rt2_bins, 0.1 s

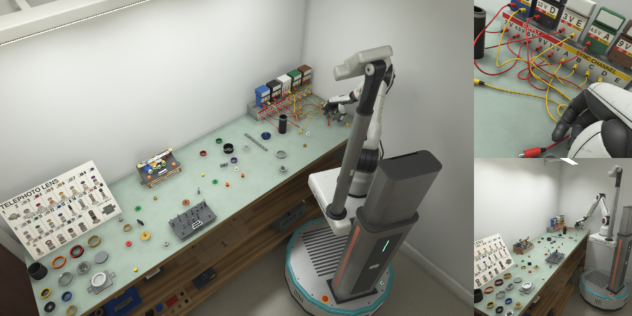R 618 -151 844, -10 20 -97, 89 47 0, 11, tips 24 43 154, 25 90 157, 9 62 105, -14 57 94, -30 55 84. Base. Camera -741 688 2110, 69 -11 -72, -23 -97 -7

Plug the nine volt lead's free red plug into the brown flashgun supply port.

0 125 134 122 129 129 128 234 128 128 128 128 128 128 128 128 128 128 128 128 128 128 128 128 128 128
